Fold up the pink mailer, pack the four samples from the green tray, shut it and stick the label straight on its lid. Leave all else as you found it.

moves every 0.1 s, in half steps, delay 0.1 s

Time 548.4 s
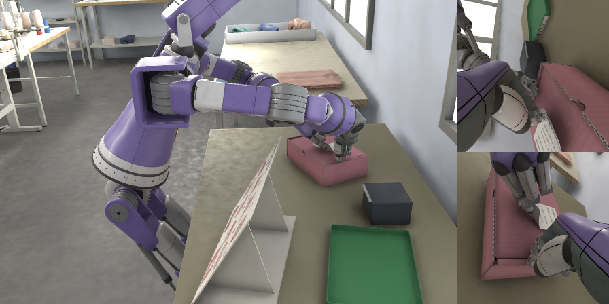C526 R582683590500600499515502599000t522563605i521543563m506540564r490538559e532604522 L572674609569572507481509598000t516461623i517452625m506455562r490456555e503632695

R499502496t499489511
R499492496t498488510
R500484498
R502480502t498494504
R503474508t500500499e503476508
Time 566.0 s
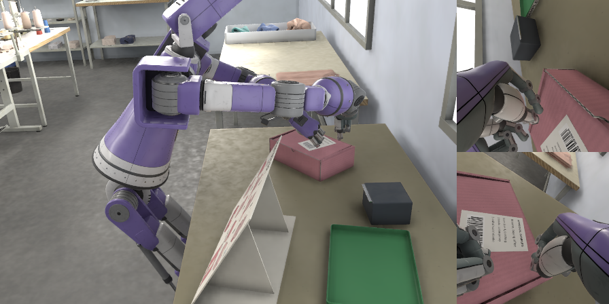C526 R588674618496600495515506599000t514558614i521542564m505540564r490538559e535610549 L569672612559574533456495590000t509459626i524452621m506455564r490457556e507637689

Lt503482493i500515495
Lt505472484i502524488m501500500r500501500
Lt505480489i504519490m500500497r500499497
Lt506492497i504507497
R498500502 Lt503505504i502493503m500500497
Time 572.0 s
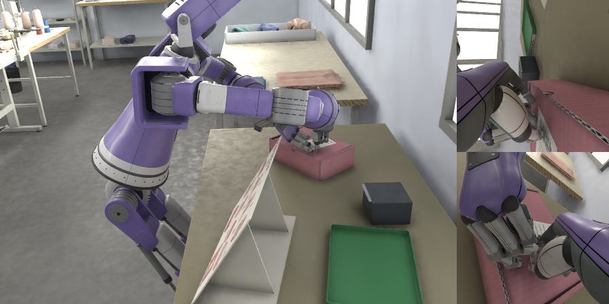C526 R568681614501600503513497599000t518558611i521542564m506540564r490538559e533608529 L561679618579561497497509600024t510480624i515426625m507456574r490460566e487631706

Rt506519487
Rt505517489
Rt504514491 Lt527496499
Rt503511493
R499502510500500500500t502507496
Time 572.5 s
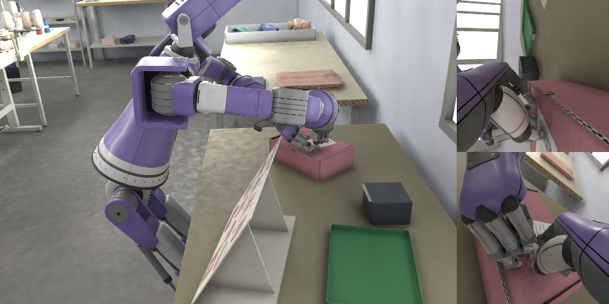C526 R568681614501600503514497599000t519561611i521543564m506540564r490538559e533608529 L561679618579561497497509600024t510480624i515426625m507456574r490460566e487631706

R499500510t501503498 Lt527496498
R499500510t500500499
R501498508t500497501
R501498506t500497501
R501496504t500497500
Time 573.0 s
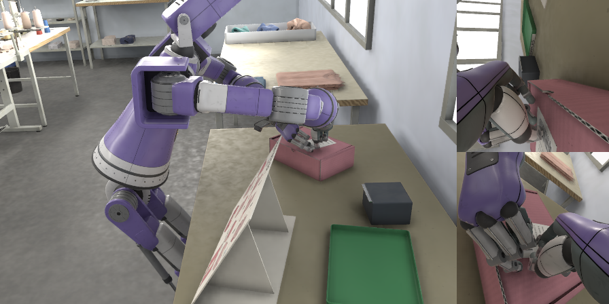C526 R568680616501600503514497599000t517556614i521542564m506540564r490538559e534607529 L561679618579561497497509600023t510479623i515426625m507456574r490460566e487631706

R502496502t501499499
R502494502t501502499
R502494502t502505497
R502494502t502509495
R500494502t503511494 Lt527497500
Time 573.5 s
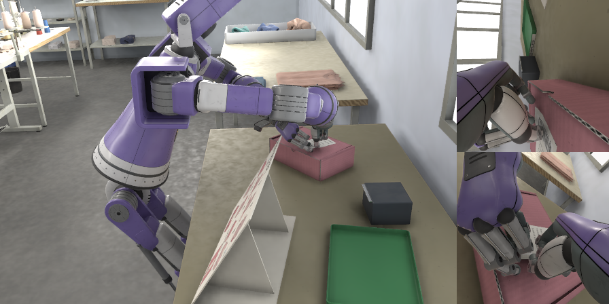C526 R568679616501600503514497599000t517555614i521542564m506540564r490538559e534606530 L561679618579561497497509600023t510479623i515426625m507456574r490460566e487631706

R500494502t503512493
R501496504t504513493
Lt527496499
hold
Rt502509495
Rt501507496
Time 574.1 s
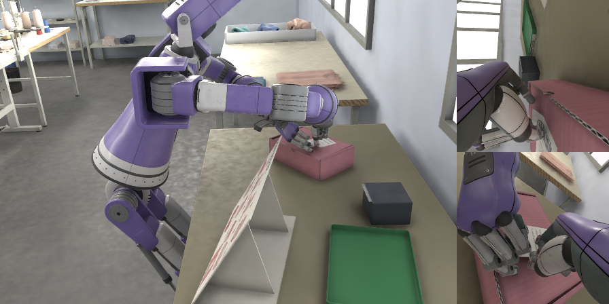C526 R568678616501600503514497599000t518558614i521542564m506540564r490538559e534605529 L561679618579561497497509600023t510480624i515426625m507456574r490460566e487631706

Rt501505497
R501500504t501503498
R501500504t500501499 Lt527496498
R501498506t500500499
R501496506t500499500
R501494504t500499499
R501494504t501501499
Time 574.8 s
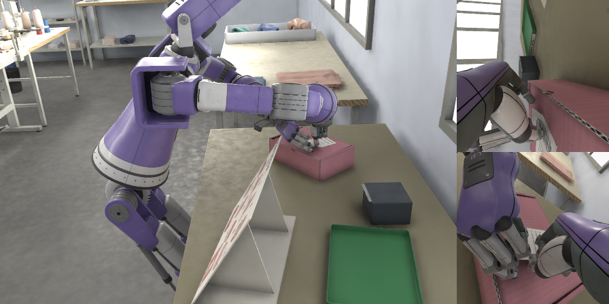C526 R568677617501600503514497599000t517555615i521542564m506540564r490538559e534605530 L561679618579561497497509600023t510479624i515426625m507456574r490460566e487631706

R502494502t501502498
Rt501504497
R502498500t502506497
Rt502507496
Rt502508495
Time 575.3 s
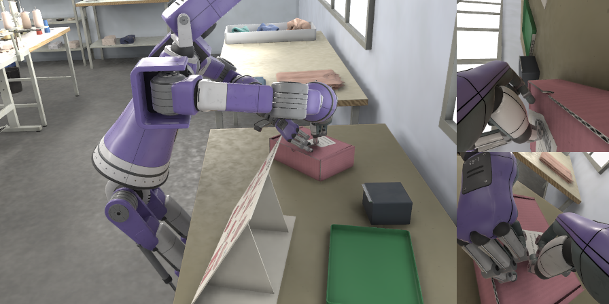C526 R567676617501600503514497599000t517555615i521542564m506540564r490538559e534604530 L561679618579561497497509600023t511479624i515426625m507456574r490460566e487631706

Rt502508495
Lt527496499i502501500
Rt501506496 Li504506501
Rt501505496 Li504506501
Rt501504497 Li504506501
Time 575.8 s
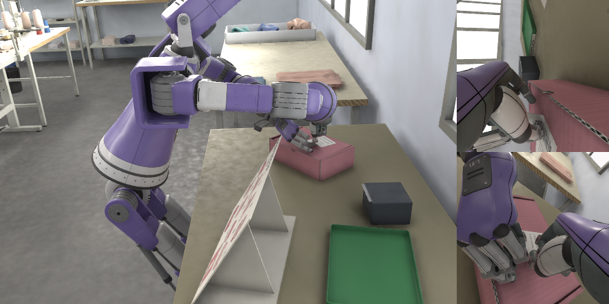C526 R567676617501600503514497599000t519560612i521542563m506540564r490538559e534604530 L561679618579561497497509600022t510479624i517427626m507456574r490460566e487631706

Rt497502500 Lt526496499i504506501
Rt495501501 Li504507501
Rt495501501
Rt496501500 Li503510499
hold
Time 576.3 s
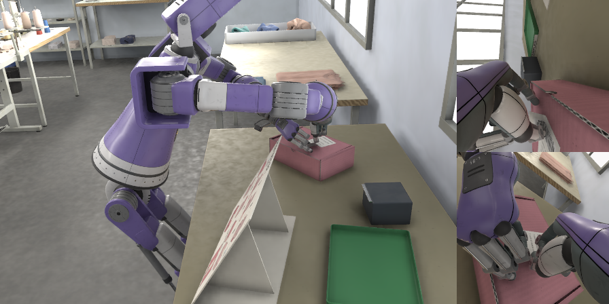C526 R567676617501600503514497599000t516559613i521543563m506540564r490538559e534604530 L561678618579561495497511599022t513481625i521432628m507456574r490460566e487631706

hold
hold
R502502502
R500502502
R500502502t500504498
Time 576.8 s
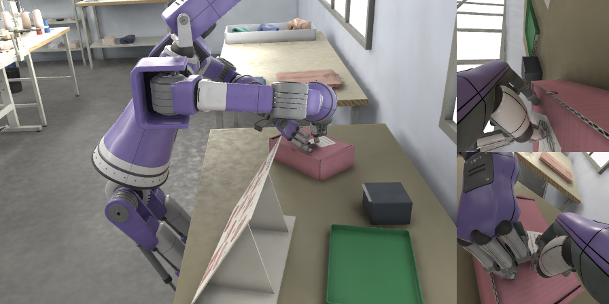C526 R567676617501600503514497599000t514558614i521542564m505540564r490538559e534604530 L561677618579561495497511599022t514482625i522432628m507456574r490460566e487631706

R500504502t503502499
Rt505499500
Rt504497501
Rt502496501
Rt501496501
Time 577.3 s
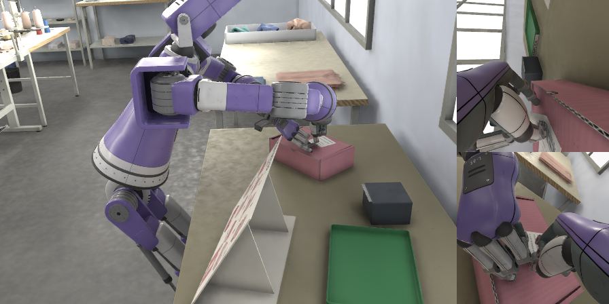C526 R567676618501600504514496599000t516558613i521542564m505540564r490538559e534604530 L561677618579561495497511599022t514482625i522432628m507456574r490460566e487631706

Lt507495500i498510498
Rt501500499 L497532506t501492499i495516497
Rt502503498 L499530508t502492500
Rt503507496 L503520508t505492500i499516497
Rt504510494 L505512509t508493501
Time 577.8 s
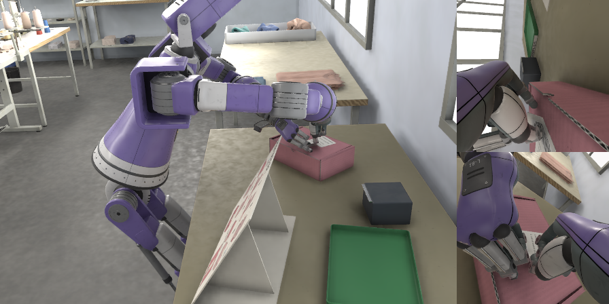C526 R567676618501600503514497599000t516555613i521542564m506540564r490538559e534604530 L560679618578562495497512599018t507479624i515437628m507456574r490460566e487632706

Rt505512493 L503508508t508493500
Rt504511493 L503506508t507493500
Rt503510493 L503504508t506496499i501507498
Rt502508494 L501502508t506492499i502510497m500500499r500500499
Rt501506495 L501502506t505493499m500500497r500500497
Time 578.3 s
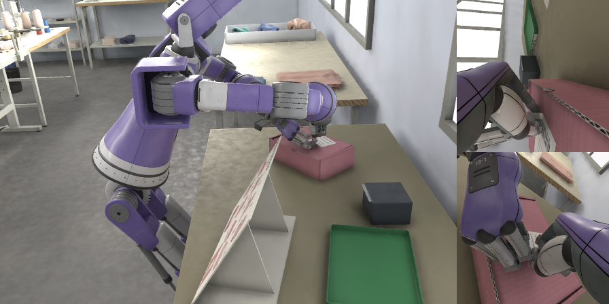C526 R567676618501600503513497599000t520563609i521543563m506540564r490538559e534604530 L561678619578563496496511599006t510472624i516447626m507456574r490460566e487630707

Rt501503497 L501500506t504494499i501507498
Rt497500501 L501500506t503495499m500500497r500500497
Rt495499502 L501498506t503494499i501505498m500500498r500499498
Rt495500502 L501498506t502492499i502508497m500500497r500499497
Rt497500502 Lt501493499i501507497m500500497
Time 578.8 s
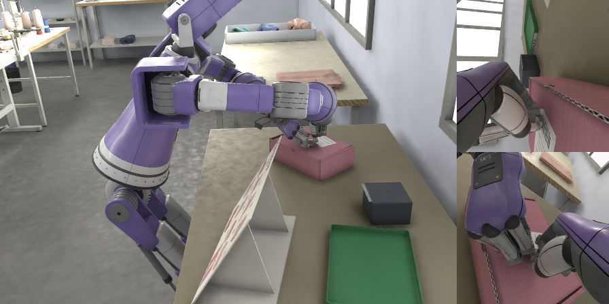C526 R567676618501600503514497599000t517561610i521543563m506540564r490538559e534604530 L561678621577564496496511599000t514468623i517454624m507456570r490460562e486629708

Rt498501501 Lm500500497r500499497
Lm500500497r500499497
Rt498502500 Lt500492498i501505498m500500497
hold
hold
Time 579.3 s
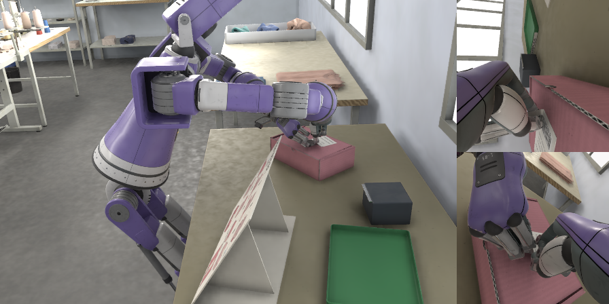C526 R567676618501600503514497599000t515558614i521542564m505540564r490538559e534604530 L561678621577564496496511599000t514468624i518455624m507456565r490458558e486628708

hold
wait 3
R502500498
R507500495
R513500490
R518500486500502502500
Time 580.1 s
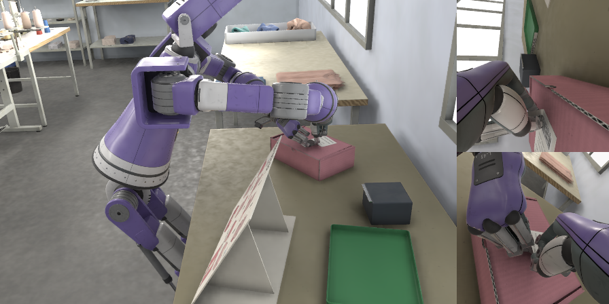C526 R568676617501600503513497599000t514558614i521542564m505540564r490538559e534604530 L561678621577564496496511599000t514468624i518455624m507456564r490458558e486628708

R520502489497506504500
R523504491495510505500
R525506495493514509500
R525506495490516511500e504490527 Lt499492497m500499499r500499499
R519508496493514507500
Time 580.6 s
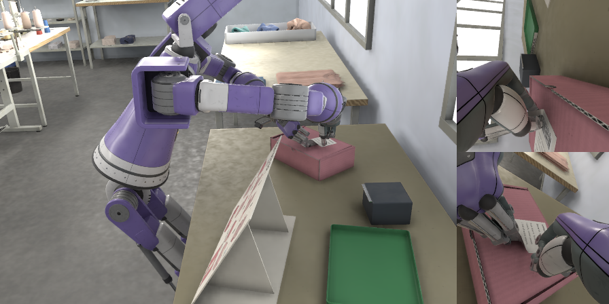C526 R574677614495600499522502598000t514558614i521542564m505540564r490538559e534606531 L561678621577564496496511599000t514468624i518455624m507456564r490458558e486628708

R512510498496510503500
R504514499 Lt499491498
R500518498 Lt499489497i501507497
R500518500 Lt499492498i501504498
R500518500t500503498 Lt499491498i501505498
